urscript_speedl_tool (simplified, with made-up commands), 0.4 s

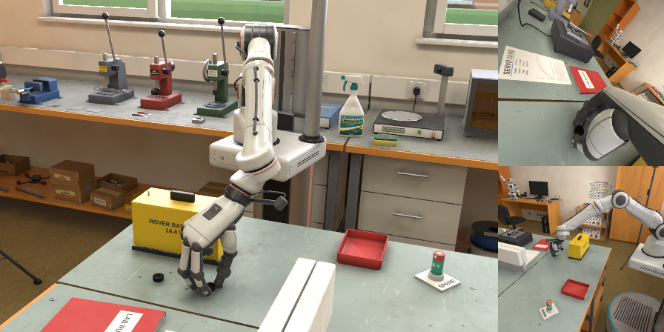R -70 665 1096, 1 100 0, -85 1 -53, 15, tips 20 48 175, 33 84 177, 8 86 177, -15 61 79, -31 60 72. Base. Camera 686, 1 33 94, 100 -2 0

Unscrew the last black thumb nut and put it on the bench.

speedl(in_tool([0.001, -0.001, 0.000, 0.00, 0.00, 0.00]), a=5)
rq_move(224)
set_thumb([0.002, -0.034, 0.010])
set_index([0.003, 0.018, 0.004])
set_middle([0.000, 0.021, 0.007])
set_ring([0.000, 0.000, 0.000])
set_little([0.000, 0.000, 0.000])
set_base([0.000, 0.000, 0.000])
